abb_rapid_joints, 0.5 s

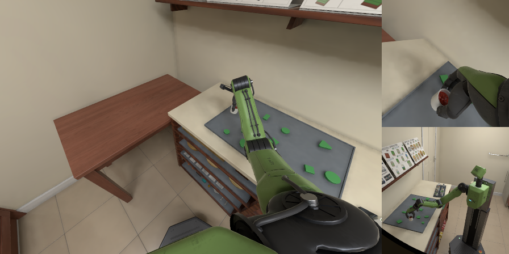R joints 41 31 79 -94 39, 610 -462 108, 0 0 -100, 58 -81 0, 38, tips 15 18 124, 24 71 125, 6 71 125, -10 43 56. Torso joints 689. Base. Head -18 48. Camera 126 -24 592, 64 -21 -74, -31 -95 0
MoveAbsJ [40.9,30.5,78.7,-93.7,39.3], vmax, fine, tool0;
g_MoveTo 37.8;
Set_thumb [14.8,18.1,124.1];
Set_index [23.6,71.2,125.5];
Set_middle [5.9,70.7,125.2];
Set_ring [-10.0,42.9,55.8];
Set_torso [688.9];
Set_base [0.0,0.0,0.0];
Set_head [-18.0,48.1];

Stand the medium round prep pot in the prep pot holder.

MoveAbsJ [40.9,30.7,78.8,-93.8,39.3], vmax, fine, tool0;
g_MoveTo 23.0;
Set_thumb [15.5,38.2,120.2];
Set_index [22.4,61.4,123.5];
Set_middle [5.5,60.7,122.1];
Set_ring [-9.9,42.9,55.8];
Set_base [15.3,-1.3,-10.0];
Set_head [-17.9,48.1];
